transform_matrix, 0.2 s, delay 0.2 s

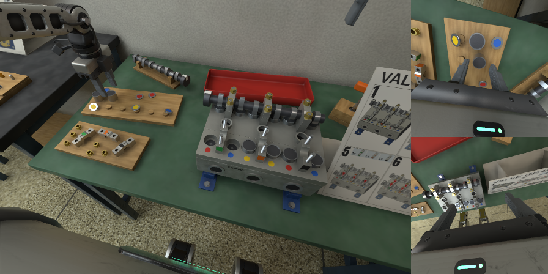R 468 -178 350, 0 0 -100, 0 -100 0, 110. L 517 460 62, 0 0 -100, 100 0 0, 46. Base. Head 14 53. Camera 112 19 462, 58 15 -80, 25 -97 0
right matrix: 1.000 0.000 0.000 0.468 0.000 -1.000 0.000 -0.178 0.000 0.000 -1.000 0.350; gripper: 0.110
left matrix: 0.003 1.000 0.001 0.517 1.000 -0.003 0.002 0.460 0.002 0.001 -1.000 0.062; gripper: 0.046
base: 0.000 0.000 0.000
head: 0.252 0.931

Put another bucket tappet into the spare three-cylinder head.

left matrix: 0.002 1.000 0.002 0.516 1.000 -0.002 0.002 0.460 0.002 0.002 -1.000 0.044
